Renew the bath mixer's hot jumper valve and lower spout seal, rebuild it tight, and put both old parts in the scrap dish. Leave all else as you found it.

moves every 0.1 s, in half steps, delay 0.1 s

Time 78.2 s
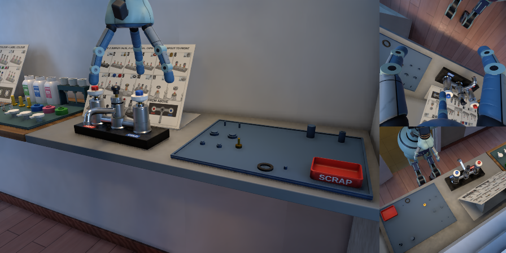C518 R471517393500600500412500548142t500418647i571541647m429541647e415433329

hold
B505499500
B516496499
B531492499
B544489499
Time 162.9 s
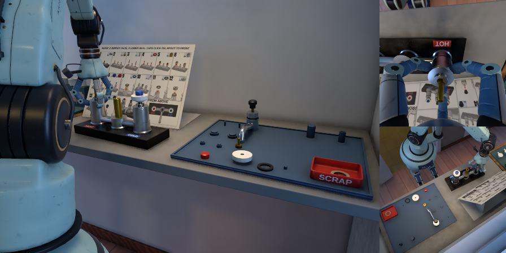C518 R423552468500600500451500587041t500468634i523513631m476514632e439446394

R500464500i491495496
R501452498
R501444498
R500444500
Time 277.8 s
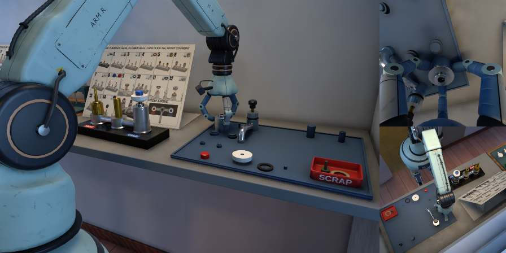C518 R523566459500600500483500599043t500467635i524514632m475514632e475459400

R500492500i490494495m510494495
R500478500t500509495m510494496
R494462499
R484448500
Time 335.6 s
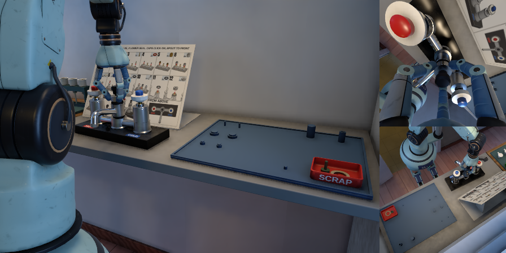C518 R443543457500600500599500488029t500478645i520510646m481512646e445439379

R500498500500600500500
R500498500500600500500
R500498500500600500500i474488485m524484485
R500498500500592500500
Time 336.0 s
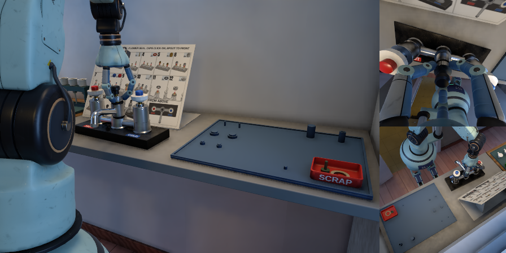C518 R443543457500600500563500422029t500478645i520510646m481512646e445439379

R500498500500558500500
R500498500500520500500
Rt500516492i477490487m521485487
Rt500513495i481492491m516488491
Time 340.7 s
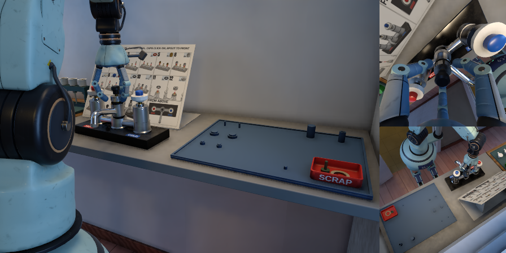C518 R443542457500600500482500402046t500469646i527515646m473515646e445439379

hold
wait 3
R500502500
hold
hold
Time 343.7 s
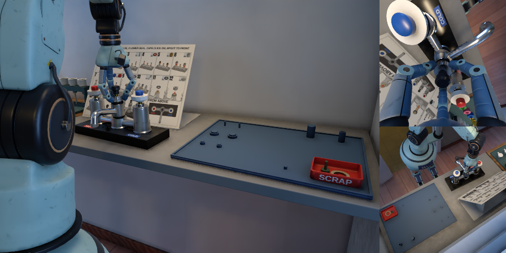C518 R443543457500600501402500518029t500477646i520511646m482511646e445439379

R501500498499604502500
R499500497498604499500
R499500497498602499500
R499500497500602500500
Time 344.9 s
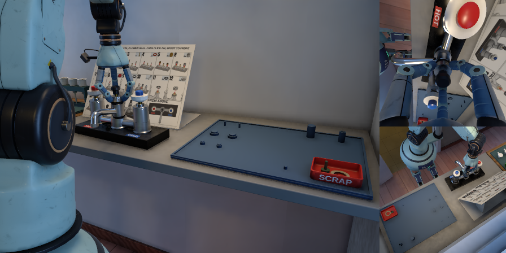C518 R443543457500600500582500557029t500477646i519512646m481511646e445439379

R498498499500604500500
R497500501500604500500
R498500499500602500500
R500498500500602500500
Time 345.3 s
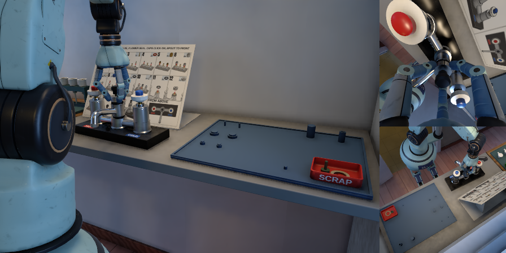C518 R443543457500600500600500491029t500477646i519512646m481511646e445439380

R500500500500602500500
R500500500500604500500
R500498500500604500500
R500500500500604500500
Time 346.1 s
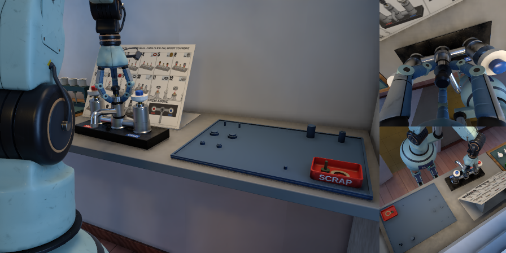C518 R443543457500600500524500403029t500477646i519512646m481511646e445439379

hold
Rt500510496i487492494m513491494
R500498500500498500500t500501500i499500500m501500500
R500498500500496500500t500498500i502501500m498501500
R500500500500490500500t500496500i503502500m497502500
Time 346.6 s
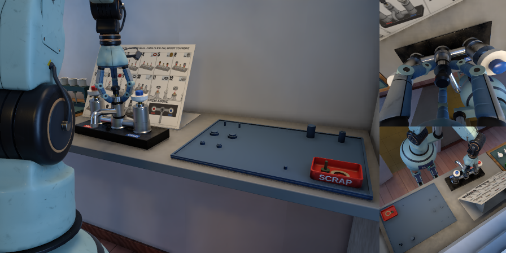C518 R443543457500600500525500403031t500476646i521512647m480512647e445439379

R500500500500454500500t500494500i505503500m493504500
R500500500500416500500t500493500i506503500m493504500
R500500500500402500500t500496500i504502500m495503500
R500500500500398500500t500499500m498501500
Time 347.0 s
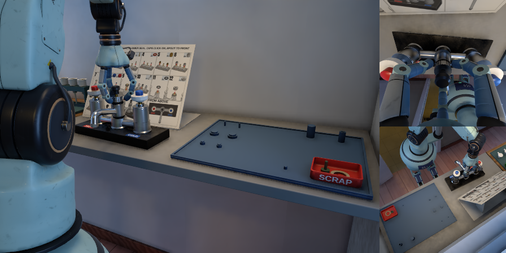C518 R443543457500600500563500423045t500469646i526515646m474515647e445439379

R500500500500396500500
R500500500500396500500
R500500500500398500500
R500500500500398500500
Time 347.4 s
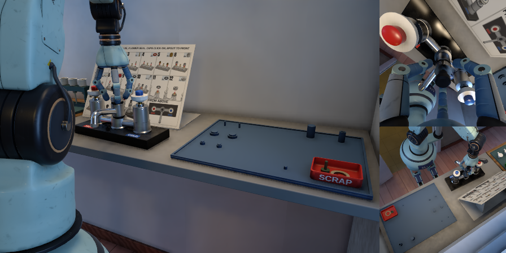C518 R443543457500600500600500490046t500469646i527516646m473516647e445439379

R500500500500398500500
R500500500500398500500
R500500500500398500500
R500500500500398500500
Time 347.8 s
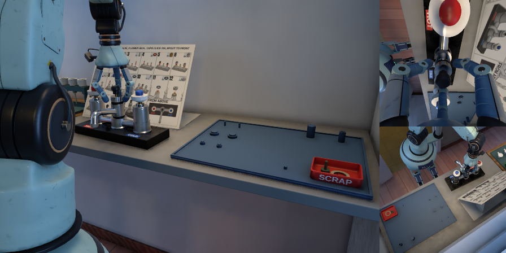C518 R443543457500600500578500563046t500469646i527516646m473516647e445439379

R500500500499398502500
R500500500500398500500
R500500500500398500500
R500500500500398500500
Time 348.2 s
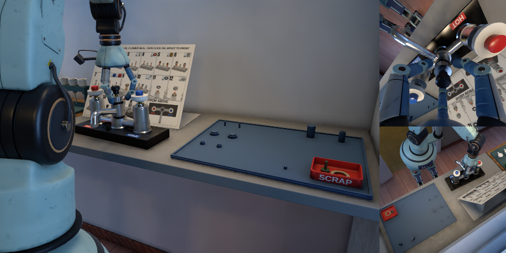C518 R443543457500600500511500599046t500469646i527516646m473516647e445439379

R500502500500398500500
R500500500500398500500
R500500500500396500500
R500500500500396500500
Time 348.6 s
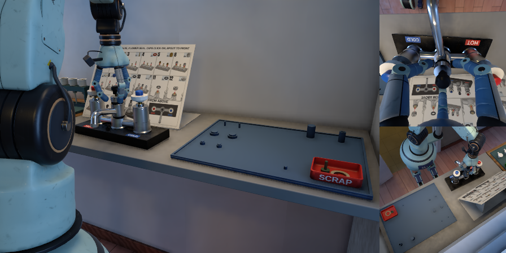C518 R443543457500600500431500572046t500469646i527516646m473516647e445439379

R500500500500398500500
R500500500500398500500
R500500500501398498500
R500500500501398498500
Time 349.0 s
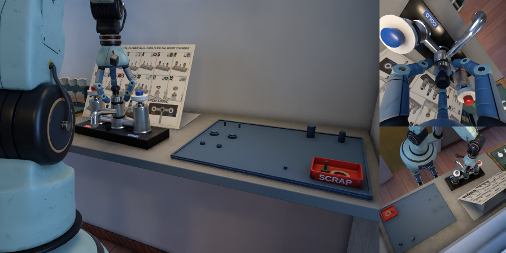C518 R443543457500600500401500512046t500469646i527516646m473516647e445439379

R500500500500398500500
R500500500500398500500
R500500500500398500500
R500500500500396500500
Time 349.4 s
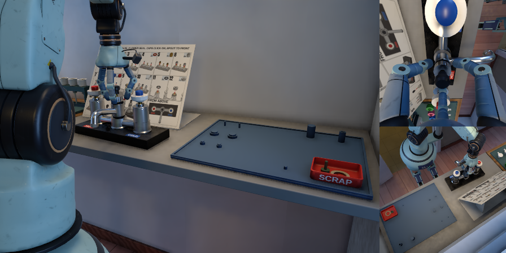C518 R443543457500600500427500431046t500469646i527516646m473516647e445439379

R500500500500398500500
R500500500500406500500
R500500500500440500500
hold
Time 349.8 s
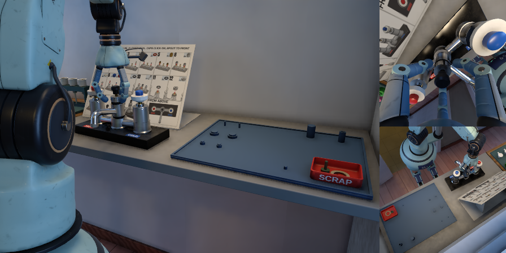C518 R443543457500600500481500402046t500469646i527516646m473516647e445439379

hold
hold
Rt500504500i496498500m505497500
hold
Rt500504500i496498500
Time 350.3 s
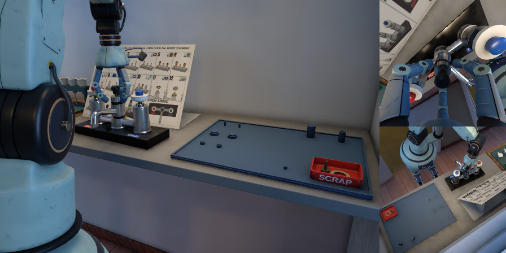C518 R443543457500600500484500401043t500471646i525515646m475515647e445439379

Rt500504500i496497500m505497500
Rt500504500i496497500m505497500
Rt500504500i496497500m505497500
Rt500501500i499500500m502499499
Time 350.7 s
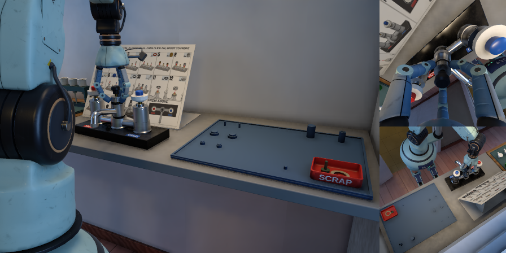C518 R443543457500600500484500401033t500475647i521512647m479512647e445439379

Rt500508496i490494495m511494494
Rt500516493i480488489m521488488
Rt500522489i474485483m527484483
R500498500500522500500t500521490i475485485m526485484
R502498501500564500500
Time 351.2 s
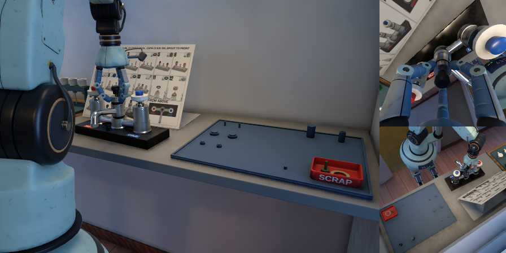C518 R443543457500600500482500402030t500476646i520512646m481511646e445439380

R502498501500594500500
R500498500500602500500m524484484
R501498498500602500500
R501498498500602500500
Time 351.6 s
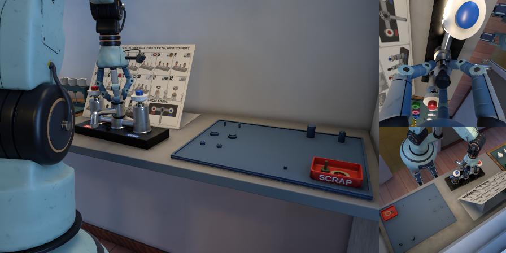C518 R443543457500600500423500436029t500477646i520510646m482512646e445439380

R501498498500604500500
R501498498500604500500i474488485
R501498498498604499500
R501498498498604499500
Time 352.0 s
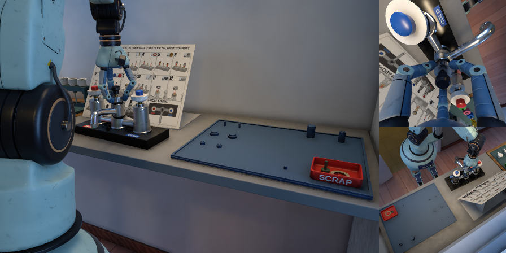C518 R443543457500600500400500509029t500477646i520511646m482512646e445439379

R499498497500602500500
R499498497500602500500m524483484
R499498497500604500500
R499498497500602500500
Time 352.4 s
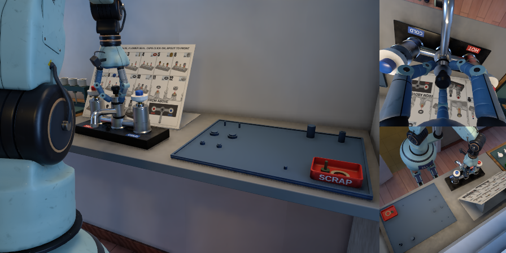C518 R443543457500600500435500576029t500477646i520511646m481511646e445439380

R499498497500604500500
R499498497500604500500
R498498499500604500500
R498498499500604500500
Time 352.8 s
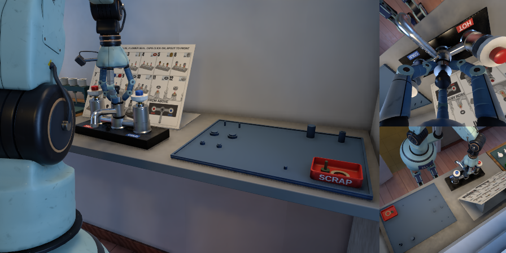C518 R443543457501600500508500600029t500477646i520511646m481511646e445439380

R498498499502604501500
R498498499502602501500
R498498499500602500500
R498498499499602502500
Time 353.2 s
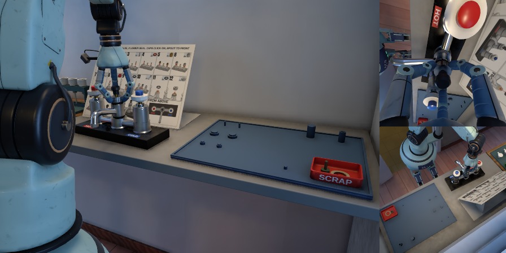C518 R443543457500600500576500565029t500477646i520511646m481511646e445439379

R498498499500604500500
R498498499500604500500
R497498501500602500500
R497498501500602500500
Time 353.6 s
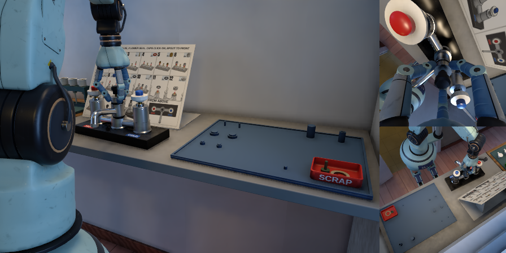C518 R443543457500600500600500492029t500477646i520511646m481511646e445439380

R499498502500604500500
R500498500500604500500
R500498500501604498500
R499498502501604498500
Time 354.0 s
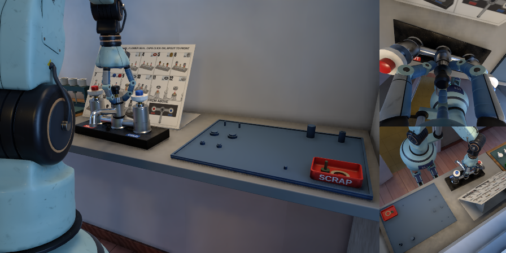C518 R443543457500600500557500418029t500477646i520511646m481511646e445439380

R500498500500578500500m523482484
R500498500500536500500
R500498500500510500500
hold
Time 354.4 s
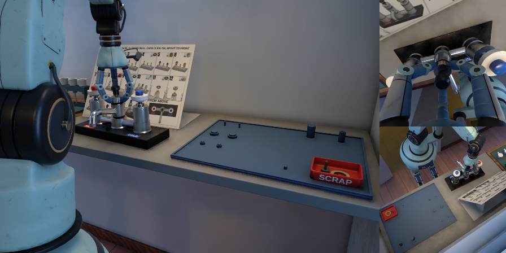C518 R443543457500600500524500403029t500477646i520511646m481511646e445439380

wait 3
R500496500
hold
hold
Rt500510496i486493494m513491494
R500496500500498500500t500499500i499500500m501500500
R500496500500496500500t500498500i502501500m498501500
R500498500500490500500t500496500i503502500m497502500
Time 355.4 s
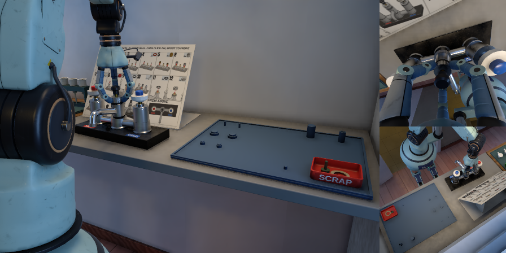C518 R443543457500600500525500403032t500475646i521512646m480512647e445439380

R500498500500456500500t500495500i505503500m494503500
R500500500500418500500t500494500i505503500m493503500
R500500500500402500500t500497500m495502500
R500500500500398500500m498501500
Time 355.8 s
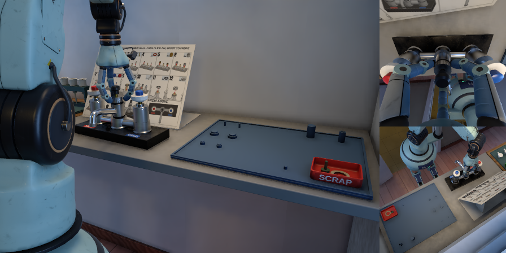C518 R443543457500600500555500416042t500470646i525514646m475514647e445439379

R500500500500400500500
R500502500500400500500
R500500500500398500500
R500500500500398500500
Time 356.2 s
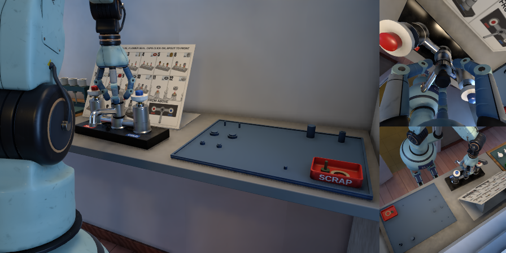C518 R443543457500600500598500478046t500469646i527516646m473515647e445439379

R500500500500400500500
R500500500499400502500
R500500500499398502500
R500500500500398500500
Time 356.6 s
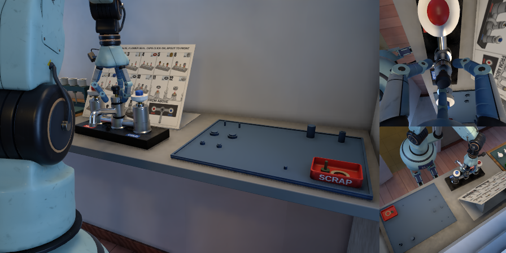C518 R443543457500600500585500552046t500469646i527516646m473515647e445439379

R500500500500398500500
R500500500500400500500
R500500500500400500500
R500500500500400500500
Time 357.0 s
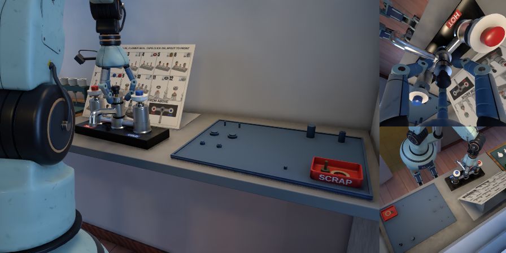C518 R443543457500600500525500597046t500469646i527516646m473515647e445439379

R500500500500400500500
R500500500500398500500
R500500500500400500500
R500500500500400500500
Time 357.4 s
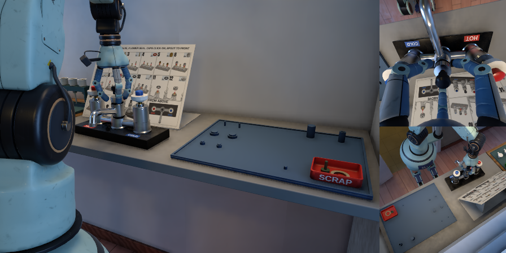C518 R443543457500600500450500587046t500469646i527516646m473515647e445439379

R500500500500400500500
R500500500500398500500
R500500500500398500500
R500500500500398500500
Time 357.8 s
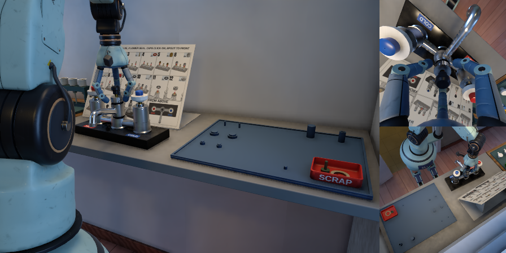C518 R443543457500600500404500528046t500469646i527516646m473515647e445439379

R500500500500400500500
R500500500500406500500
R500500500500442500500
hold
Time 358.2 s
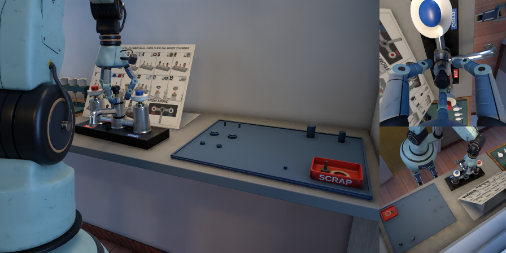C518 R443543457500600500413500451046t500469646i527516646m473515647e445439380

R500500500500496500500
hold
hold
hold
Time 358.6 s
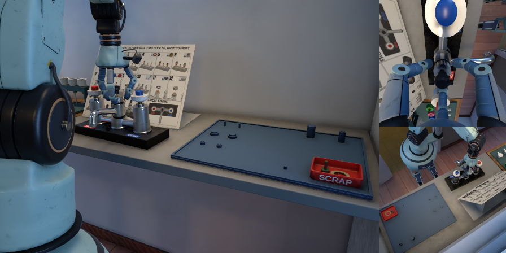C518 R443543457500600500415500447046t500469646i527516646m473515647e445439380

hold
hold
R500502500
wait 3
Rt500504501i496498501m505497500
hold
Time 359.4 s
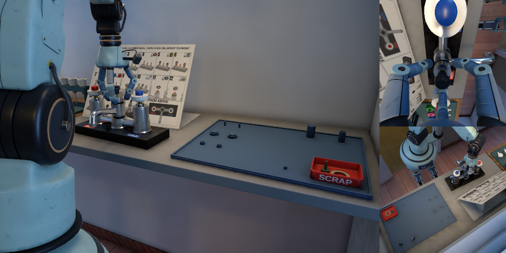C518 R443543457500600500415500447046t500469646i527516646m473515647e445439380

Rt500504500i496498500
Rt500506500i495497500m505497500
Rt500506500i495497500m505497500
Rt500505500i495497500m505497500
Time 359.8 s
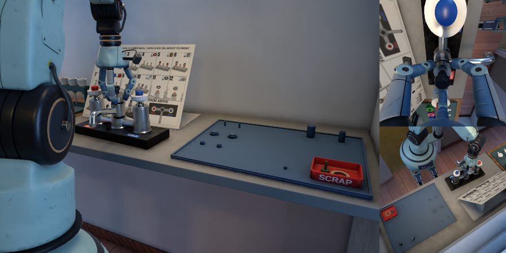C518 R443543457500600500415500447034t500475647i522513647m479512647e445439380

Rt500500499i495497499m500500499
Rt500508497i492495496m509495496
Rt500519491i479488487m523487487
Rt500524489i474485483m528484483
R500500500500524500500
R500498500500564500500
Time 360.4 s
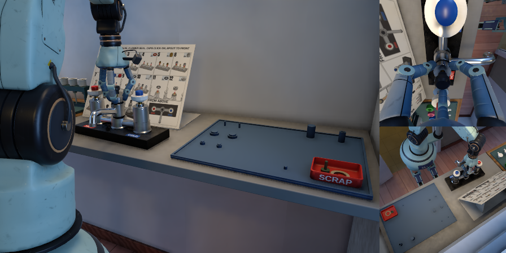C518 R443543457500600500414500449029t500477646i519511646m481511646e445439380

R500498500500592500500
R500500500500602500500t500523488i473485483m527483482
R500500500500602500500t500526486i470483479m530481478
R500498500500602500500t500528484i467482476m533479475
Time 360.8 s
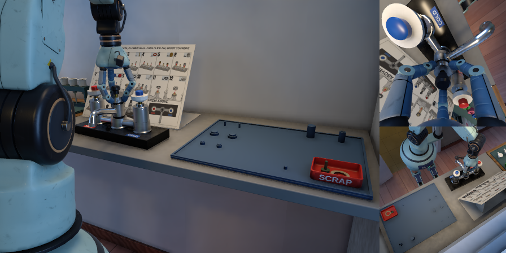C518 R443543457500600500401500515028t500478646i519511646m481512646e445439380

R500498500500600500500t500529483i466481474m534478473
R500498500500600500500
R500498500500602500500
R500498500500602500500
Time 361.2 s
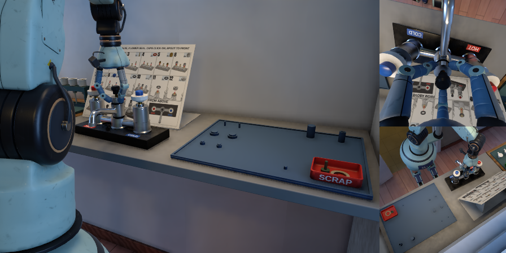C518 R443543457500600500439500579028t500478646i519511646m481511646e445439379

R500498500500602500500
R500498500500602500500
R500498500500602500500
R500498500500602500500
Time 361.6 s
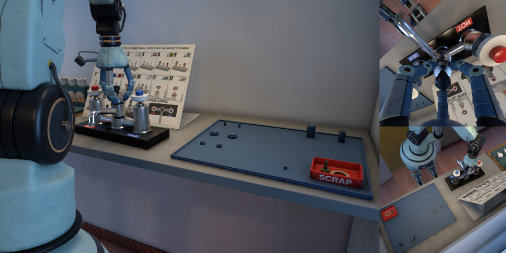C518 R443543457500600500511500599028t500478646i519511646m481511646e445439380

R500498500500602500500
R500498500500602500500
R500498500500602500500
R500498500500602500500
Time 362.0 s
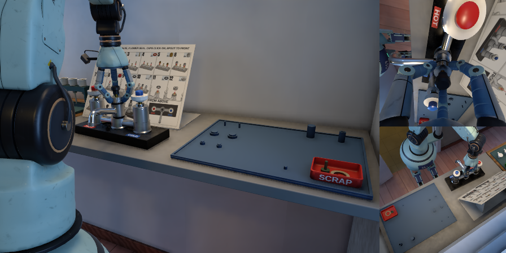C518 R443544457500600500578500563028t500478646i519511646m481512646e445439380

R500498500500602500500
R498498499502602501500
R498498499502602501500
R500498500500600500500
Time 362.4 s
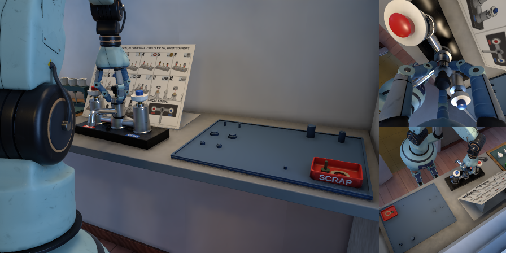C518 R443544457500600500600500491028t500478646i519511646m481512646e445439380

R500498500500602500500
R498498499500602500500t500526486i468482477m532478476
R498498499500578500500t500520490i474486484m525482483
R498498499500538500500t500522490i472485483m526481482
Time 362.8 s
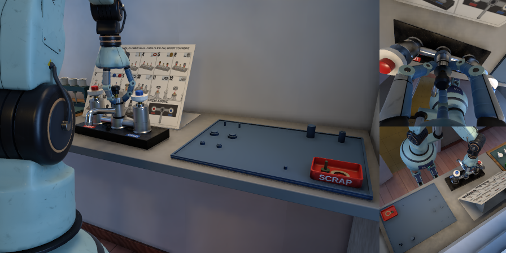C518 R443544457500600500567500426028t500478646i519511646m482512646e445439380

R500498500500512500500t500525487i469484479m529478478
Rt500527485i465482475m532477475
Rt500529484i464482474m533476474
R498498499500506500500
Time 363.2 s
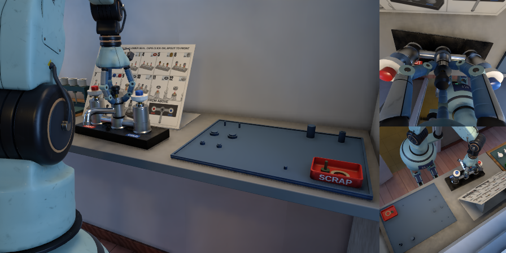C518 R443544457500600500560500420028t500478646i519511646m481512646e445439380

R498498499500520500500
R500498500500524500500
hold
R500498500500504500500
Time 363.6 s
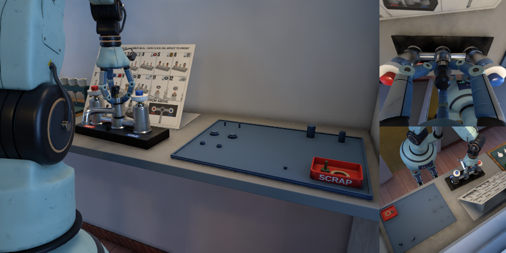C518 R443544457500600500550500413028t500478646i519511646m482512646e445439380

hold
hold
hold
hold
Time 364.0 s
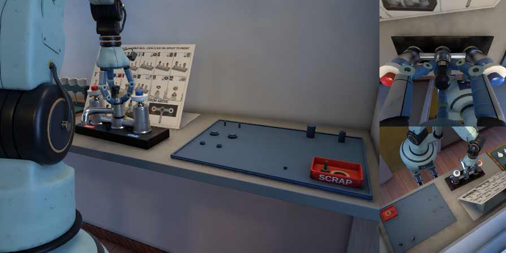C518 R443544457500600500549500413028t500478646i519511646m481511646e445439380

R498498499
R498496499
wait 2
R498496499500514500500
R498496499500526500500
